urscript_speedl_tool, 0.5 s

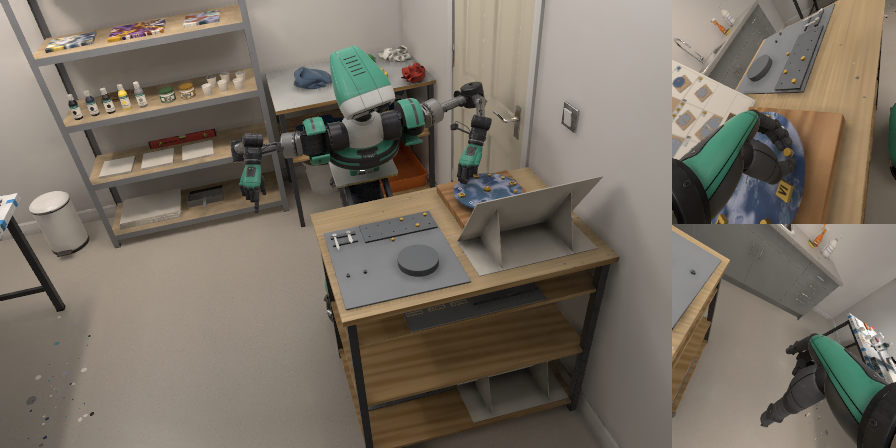R -408 1069 1648, 0 100 0, -14 0 -99, 70, tips 15 -12 123, 16 102 125, 6 44 74, -10 40 66, -22 39 60. L 370 1168 1815, 0 100 1, 55 0 84, 18, tips 16 -30 124, 24 -63 125, 6 -62 125, -10 -43 56, -22 -42 51. Base. Camera 1246, -7 59 81, 99 12 0

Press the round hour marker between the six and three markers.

speedl(in_tool([0.000, 0.000, 0.000, 0.00, 0.00, 0.00]), a=5) # right
rq_move(70) # right
set_thumb([0.000, 0.000, 0.000]) # right
set_index([0.000, 0.000, 0.000]) # right
set_middle([0.000, 0.000, 0.000]) # right
set_ring([0.000, 0.000, 0.000]) # right
set_little([0.000, 0.000, 0.000]) # right
speedl(in_tool([0.000, -0.007, -0.028, 0.00, 0.00, 0.00]), a=5) # left
rq_move(205) # left
set_thumb([0.000, -0.002, 0.002]) # left
set_index([0.000, 0.000, 0.000]) # left
set_middle([0.000, -0.004, 0.000]) # left
set_ring([0.000, 0.004, 0.008]) # left
set_little([-0.001, 0.002, 0.006]) # left
set_base([0.000, 0.000, 0.000])
